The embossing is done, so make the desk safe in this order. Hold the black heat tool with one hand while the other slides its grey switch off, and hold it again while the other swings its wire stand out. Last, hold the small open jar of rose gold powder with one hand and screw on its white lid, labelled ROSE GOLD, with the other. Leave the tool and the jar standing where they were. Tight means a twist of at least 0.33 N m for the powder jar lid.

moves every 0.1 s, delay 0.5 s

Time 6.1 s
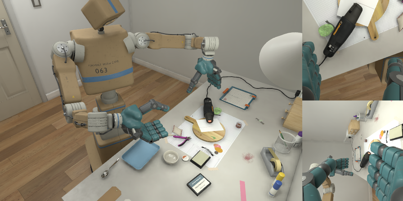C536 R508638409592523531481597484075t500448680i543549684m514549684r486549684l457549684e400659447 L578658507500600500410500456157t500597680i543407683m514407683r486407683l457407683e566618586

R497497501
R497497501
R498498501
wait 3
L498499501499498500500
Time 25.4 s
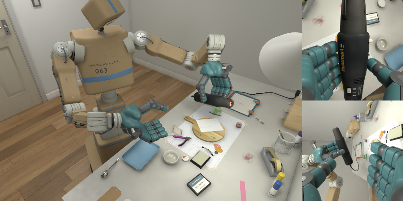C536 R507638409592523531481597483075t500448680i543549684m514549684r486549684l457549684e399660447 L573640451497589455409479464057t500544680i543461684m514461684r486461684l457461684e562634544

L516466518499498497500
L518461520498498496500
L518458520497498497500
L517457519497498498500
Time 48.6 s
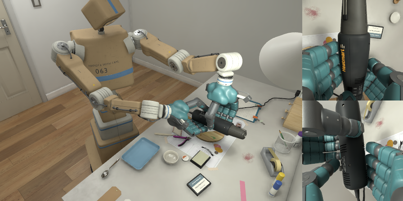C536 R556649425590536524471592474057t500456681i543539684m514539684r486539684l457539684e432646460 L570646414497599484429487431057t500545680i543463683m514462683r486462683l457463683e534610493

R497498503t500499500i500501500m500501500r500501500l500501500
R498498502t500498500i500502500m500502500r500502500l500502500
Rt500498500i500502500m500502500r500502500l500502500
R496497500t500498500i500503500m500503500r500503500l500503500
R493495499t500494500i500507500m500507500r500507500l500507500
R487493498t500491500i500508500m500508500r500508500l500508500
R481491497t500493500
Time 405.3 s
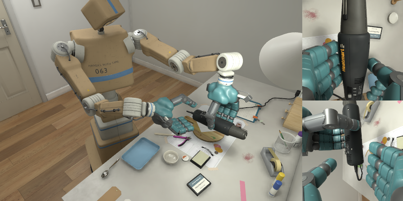C536 R538642421590535525473592471067t500451681i543544684m514544684r486544684l457544684e423653456 L570646414496598482427485433057t500545680i543462684m514462684r486462684l457462684e535611495

R480474511489484493500t500498501 L479489539489519501500
R480473512489485493500i500502500m500502500r500502500l500502500 L476486542491519501500
R481474512489485493500 L474483542494519500500
R481475511489485493500 L473481542496518500500m500511498r500512498
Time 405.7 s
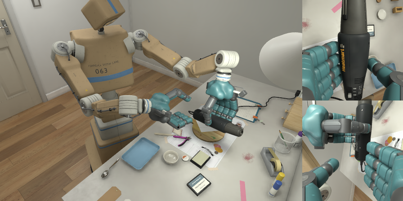C536 R533634424588532535485589457058t500456680i543540684m514540684r486540684l457540684e420651453 L570647419490593466417474452057t500545680i543462684m514462684r486462684l457462684e544627507

R481475510490486493500 L473479541497518500500
R482476511490487494500 L474479540498518499500
R483476511490486494500 L473478540499518498500
R482476511490486494500 L473477539499518499500
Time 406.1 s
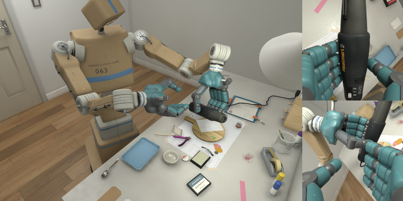C536 R525623429581531549506580441052t500460680i543538683m514538683r486538683l457538683e418644447 L562643434479586454407468481057t500545680i543462684m514462684r486462684l457462684e555637527

R482476511490486494500 L473476538500518499500
R482477511490487494500 L473476538500518498500
R483477511490487493500 L473476537500518498500
R484478512491487494500 L474477535500517499500
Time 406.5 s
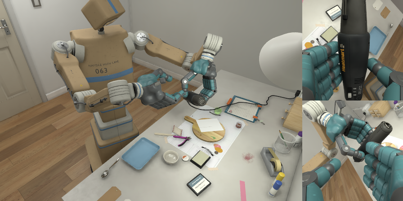C536 R517613434573532560526568432054t500459681i543539683m514539683r486539683l457539683e418637443 L550636452469584456405470508057t500545680i543462684m514462684r486462684l457462684e562634543

R488483514492489495500 L478480530500514499500
R494489515494492496500 L484484523500511499500
R500496516497495498500 L490489514500507500500
R504501515498497499500 L495493507500504500500
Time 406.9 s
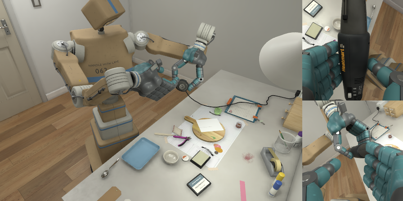C536 R510603438562536569547554430054t500459681i543539683m514539683r486539683l457539683e419627440 L538627469462585464410474534057t500545680i543462684m514462684r486462684l457462684e566626554

R504503512 L497495503
R502502508
R499500504
hold
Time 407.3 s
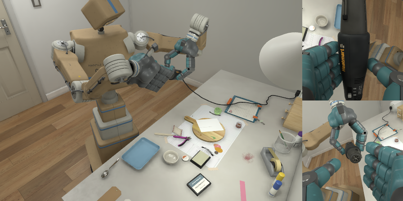C536 R505597444554540574561541433054t500459681i543539683m514539683r486539683l457539683e420621439 L529620482458586472418477552057t500545680i543462684m514462684r486462684l457462684e568617561

R498498501
hold
R499499502t500502500i500498500m500498500r500498500l500498500
R500501504t500503499i500499500m500499500r500499500l500499500
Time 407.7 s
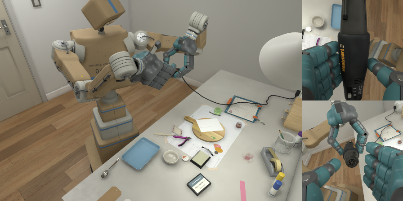C536 R508598449552541575564540434054t500459681i543539683m514539683r486539683l457539683e423623441 L528619483457586473420477555057t500545680i543462684m514462684r486462684l457462684e568616561

R501503507t500511498i500496500m500496500r500496500l500496500
R502506511t500502500i500499500m500499500r500499500l500499500
R503507513t500508498i500496499m500496499r500496499l500496499
R504506513t500497501i500499500m500499500r500499500l500499500
R504505512
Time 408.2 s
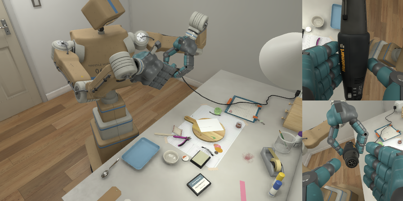C536 R508598449552541575563540434054t500459681i543538683m514538683r486538683l457538683e423623441 L528619483457586473420477555057t500545680i543462684m514462684r486462684l457462684e568616561

R503503509
R502502507
hold
R499499502
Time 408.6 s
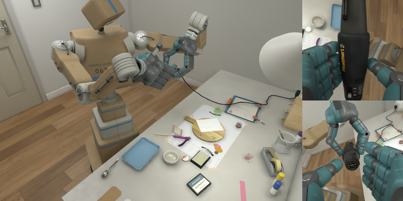C536 R510601453552541575563540434046t500465680i543536683m514536683r486536683l457536683e424627443 L528619483457586473420477555057t500545680i543462684m514462684r486462684l457462684e568616561

hold
hold
hold
hold
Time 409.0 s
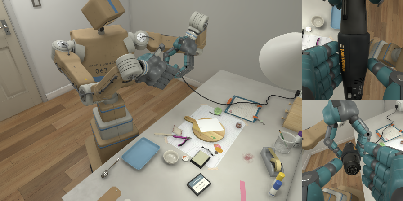C536 R512603456552541575563540434047t500462680i543535683m514535683r486535683l457535683e426629446 L528619483457586473420477555057t500545680i543462684m514462684r486462684l457462684e568616561

hold
R497499500
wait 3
Rt500503500i500498500m500498500r500498500l500498500
Rt500505500i500496500m500496500r500496500l500496500
Rt500505500i500496500m500496500r500496500l500496500
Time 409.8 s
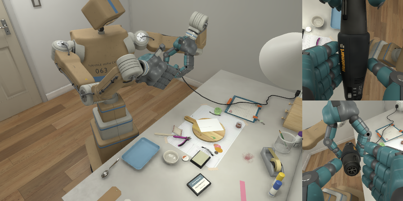C536 R512604456552541575563540434048t500462681i543535683m514535683r486535683l457535683e426630446 L528619483457586473420477555057t500545680i543462684m514462684r486462684l457462684e568616561

Rt500504500i500496500m500496500r500496500l500496500
Rt500503499i500501500m500501500r500501500l500501500
Rt500512496i500497499m500497499r500497499l500497499
Rt500519493i500494498m500494498r500494498l500494498
Rt500519493i500493498m500493498r500492498l500493498
Rr500492498
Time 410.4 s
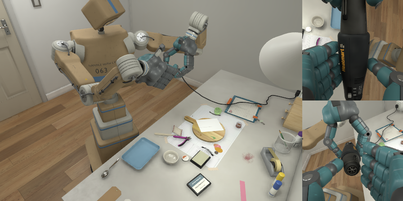C536 R512604456552541575563540434040t500466681i543531683m514531683r486531683l457531683e426630446 L528619483457586473420477555057t500545680i543462684m514462684r486462684l457462684e568616561

Rt500513497i500492499m500492499r500491499l500492499
Rt500507499r500492498
R498499502500500501500t500501501i500496500m500496500r500496500l500496500
Rt500501501
Rt500500501
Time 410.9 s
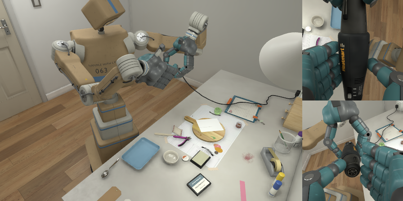C536 R512604457552541575563540434032t500473678i543530683m514530683r486530683l457530683e426630446 L528619483457586474420477555057t500545680i543462684m514462684r486462684l457462684e568616561

Rt500495502i500502500m500502500r500502500l500502500
Rt500487503i500507501m500507501r500507501l500507501
Rt500482503i500510501m500510501r500510501l500510501
Rt500483503r500509501
